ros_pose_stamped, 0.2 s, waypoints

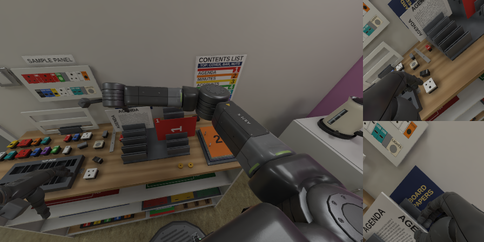R 616 7 232, 30 -7 -95, 95 -10 30, 12, tips 15 34 125, 21 61 125, 4 60 125, -13 60 122, -28 63 109. L 361 269 143, 0 0 -100, -94 34 0, 96, tips 15 12 123, 21 -106 124, 4 -106 125, -13 -107 122, -28 -104 102. Base. Camera 77 -32 580, 67 -31 -67, -41 -91 1
right_pose: {position: {x: 0.6155, y: 0.0069, z: 0.2321}, orientation: {x: 0.736, y: 0.659, z: 0.088, w: 0.129}}
right_gripper: {position: 0.0117}
right_thumb: {thumb_x: 0.0153, thumb_y: 0.0337, thumb_z: 0.1247}
right_index: {index_x: 0.0209, index_y: 0.0605, index_z: 0.1254}
right_middle: {middle_x: 0.0037, middle_y: 0.0604, middle_z: 0.1249}
right_ring: {ring_x: -0.0128, ring_y: 0.0602, ring_z: 0.1219}
right_little: {little_x: -0.0278, little_y: 0.0629, little_z: 0.1088}
left_pose: {position: {x: 0.3606, y: 0.2690, z: 0.1427}, orientation: {x: 0.574, y: -0.819, z: 0.000, w: 0.001}}
left_gripper: {position: 0.0960}
left_thumb: {thumb_x: 0.0151, thumb_y: 0.0120, thumb_z: 0.1231}
left_index: {index_x: 0.0211, index_y: -0.1057, index_z: 0.1242}
left_middle: {middle_x: 0.0040, middle_y: -0.1062, middle_z: 0.1253}
left_ring: {ring_x: -0.0125, ring_y: -0.1069, ring_z: 0.1215}
left_little: {little_x: -0.0281, little_y: -0.1044, little_z: 0.1022}
base: {forward: 0.0000, left: 0.0000, turn_left: 0.000}

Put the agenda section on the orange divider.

right_pose: {position: {x: 0.6153, y: 0.0070, z: 0.2227}, orientation: {x: 0.738, y: 0.657, z: 0.088, w: 0.126}}
right_gripper: {position: 0.0000}
right_thumb: {thumb_x: 0.0153, thumb_y: 0.0420, thumb_z: 0.1247}
right_index: {index_x: 0.0209, index_y: 0.0536, index_z: 0.1255}
right_middle: {middle_x: 0.0037, middle_y: 0.0534, middle_z: 0.1250}
right_ring: {ring_x: -0.0123, ring_y: 0.0507, ring_z: 0.1219}
right_little: {little_x: -0.0273, little_y: 0.0558, little_z: 0.1088}
left_pose: {position: {x: 0.3601, y: 0.2688, z: 0.1424}, orientation: {x: 0.574, y: -0.819, z: 0.000, w: 0.000}}
base: {forward: 0.0001, left: -0.0006, turn_left: 0.000}
